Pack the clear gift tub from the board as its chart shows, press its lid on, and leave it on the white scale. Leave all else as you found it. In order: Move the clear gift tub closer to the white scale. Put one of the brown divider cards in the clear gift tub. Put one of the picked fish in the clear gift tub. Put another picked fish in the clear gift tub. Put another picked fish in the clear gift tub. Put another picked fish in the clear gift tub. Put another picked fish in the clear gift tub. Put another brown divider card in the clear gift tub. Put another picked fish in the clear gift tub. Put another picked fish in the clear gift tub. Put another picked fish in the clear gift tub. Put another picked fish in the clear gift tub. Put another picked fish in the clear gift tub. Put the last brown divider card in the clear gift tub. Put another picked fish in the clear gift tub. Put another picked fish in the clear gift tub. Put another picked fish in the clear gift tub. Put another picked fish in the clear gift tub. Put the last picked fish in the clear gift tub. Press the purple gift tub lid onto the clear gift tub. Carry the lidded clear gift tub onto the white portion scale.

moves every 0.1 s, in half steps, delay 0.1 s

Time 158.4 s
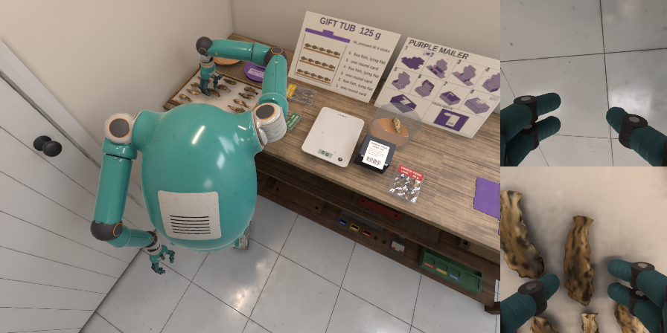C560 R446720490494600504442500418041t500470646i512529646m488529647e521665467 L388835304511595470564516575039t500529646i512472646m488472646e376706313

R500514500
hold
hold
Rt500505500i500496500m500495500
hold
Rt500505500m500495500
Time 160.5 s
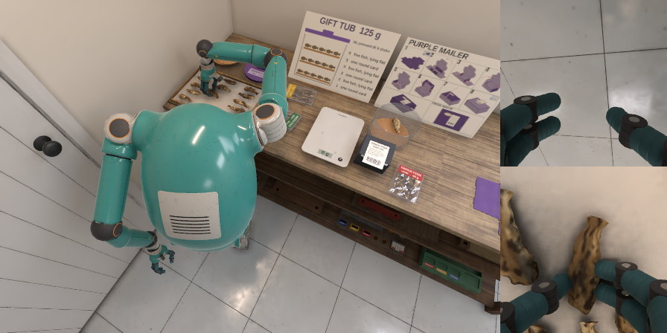C560 R446722490494600504442499418017t500481645i512516647m488516646e521667467 L388835304511595470564516575039t500529646i512472646m488472646e376705313

Ri500495500
Rt500503499i500498499m500499500
Rt500506498i500496498m500496499
Rt500509497i500493497m500494498
R502488502
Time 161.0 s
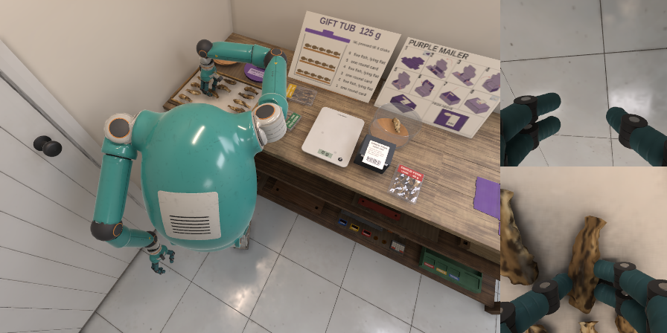C560 R446722490494600503442499418015t500483645i512515646m488516646e521667467 L388835304511595470564516575039t500529646i512472646m488472646e376706313

R502460500m500494498
R516440495500498500500
R543438483498494498500
R574452473496492498500
R602470463494488500500
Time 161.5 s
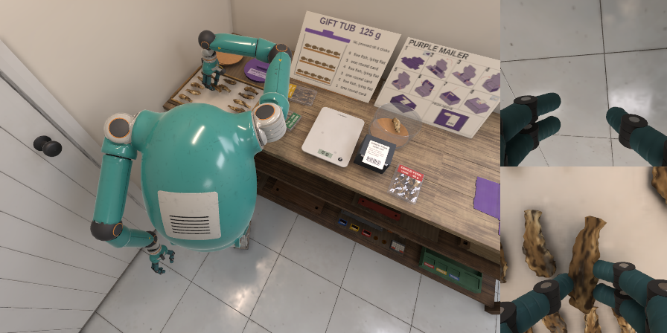C560 R453711488495600503445500417014t500483645i512514646m488515646e525661466 L388835304511595470564516575039t500529646i512472646m488472646e376705313

R617484456492486501500
R619488453492486499500
R619488453492484499500e604488442
R619488455492484501500e603484430
R619488455490486501500e601486421
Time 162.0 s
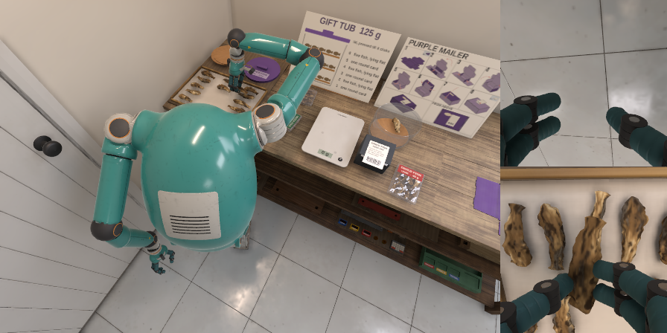C560 R484706476495600497456495410014t500483645i512514646m488515646e554658455 L388835304511595470564516575039t500529646i512472646m488472646e376706313

R619488455490486501500e590480415
R619488453492486501500
R619486453492486501500
R619486455492484501500
R617488456492484501500
